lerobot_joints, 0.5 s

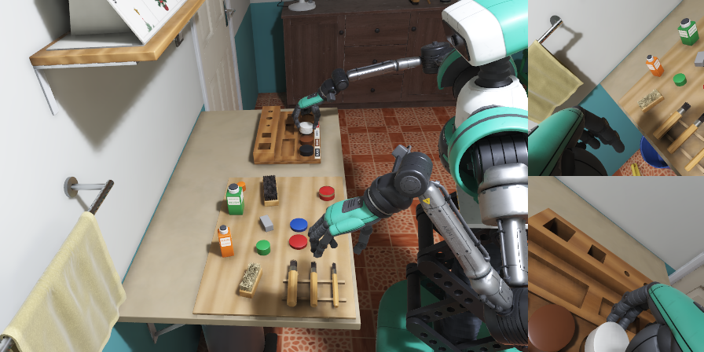R joints 51 76 -55 97 61 -40 26, 568 -407 61, 12 0 -99, 99 4 12, 44, tips 16 13 125, 24 71 125, 5 72 126, -10 43 55, -22 42 50. L joints -8 54 59 134 76 -105 11, 334 419 263, 0 -1 -100, -100 2 0, 41, tips 16 -22 124, 21 -67 125, 4 -90 125, -12 -91 122, -27 -92 108. Torso joints 238. Base. Camera 286 1014 857, 26 -77 -58, -96 -26 -8
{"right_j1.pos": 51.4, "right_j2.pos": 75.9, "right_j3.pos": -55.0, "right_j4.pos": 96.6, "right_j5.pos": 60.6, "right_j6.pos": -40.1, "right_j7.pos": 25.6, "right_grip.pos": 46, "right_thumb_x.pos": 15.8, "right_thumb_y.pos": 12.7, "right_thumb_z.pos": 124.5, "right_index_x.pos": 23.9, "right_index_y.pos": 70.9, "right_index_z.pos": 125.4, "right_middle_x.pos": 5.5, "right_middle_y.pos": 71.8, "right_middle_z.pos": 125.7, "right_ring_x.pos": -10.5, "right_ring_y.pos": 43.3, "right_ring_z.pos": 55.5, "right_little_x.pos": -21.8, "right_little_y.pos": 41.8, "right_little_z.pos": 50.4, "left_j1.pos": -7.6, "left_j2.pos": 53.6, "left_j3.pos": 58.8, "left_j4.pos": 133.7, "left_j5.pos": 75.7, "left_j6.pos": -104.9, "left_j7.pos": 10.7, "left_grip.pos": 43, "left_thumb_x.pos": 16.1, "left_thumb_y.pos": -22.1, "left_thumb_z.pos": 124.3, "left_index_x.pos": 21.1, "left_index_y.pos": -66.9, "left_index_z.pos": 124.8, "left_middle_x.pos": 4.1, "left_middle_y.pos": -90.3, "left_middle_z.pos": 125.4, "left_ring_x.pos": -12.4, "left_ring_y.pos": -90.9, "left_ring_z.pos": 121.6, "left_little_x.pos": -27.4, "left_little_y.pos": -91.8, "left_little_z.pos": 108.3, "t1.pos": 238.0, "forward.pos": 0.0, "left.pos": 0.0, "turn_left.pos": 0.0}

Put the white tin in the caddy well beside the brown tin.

{"right_j1.pos": 50.6, "right_j2.pos": 75.5, "right_j3.pos": -55.3, "right_j4.pos": 96.1, "right_j5.pos": 59.8, "right_j6.pos": -39.0, "right_j7.pos": 25.9, "right_grip.pos": 30, "right_thumb_x.pos": 18.0, "right_thumb_y.pos": 40.8, "right_thumb_z.pos": 119.4, "right_index_x.pos": 22.7, "right_index_y.pos": 57.1, "right_index_z.pos": 122.1, "right_middle_x.pos": 5.3, "right_middle_y.pos": 57.7, "right_middle_z.pos": 121.1, "right_ring_x.pos": -10.7, "right_ring_y.pos": 43.7, "right_ring_z.pos": 55.2, "right_little_x.pos": -21.4, "right_little_y.pos": 41.7, "right_little_z.pos": 50.4, "left_j1.pos": -7.6, "left_j2.pos": 53.5, "left_j3.pos": 58.8, "left_j4.pos": 133.7, "left_j5.pos": 75.7, "left_j6.pos": -104.9, "left_j7.pos": 10.7, "left_grip.pos": 43, "left_thumb_x.pos": 16.0, "left_thumb_y.pos": -21.9, "left_thumb_z.pos": 124.3, "left_index_x.pos": 21.1, "left_index_y.pos": -66.7, "left_index_z.pos": 124.8, "left_middle_x.pos": 4.1, "left_middle_y.pos": -90.1, "left_middle_z.pos": 125.4, "left_ring_x.pos": -12.4, "left_ring_y.pos": -91.2, "left_ring_z.pos": 121.6, "left_little_x.pos": -27.3, "left_little_y.pos": -92.1, "left_little_z.pos": 108.5, "t1.pos": 238.0, "forward.pos": 0.0, "left.pos": 0.0, "turn_left.pos": 0.0}
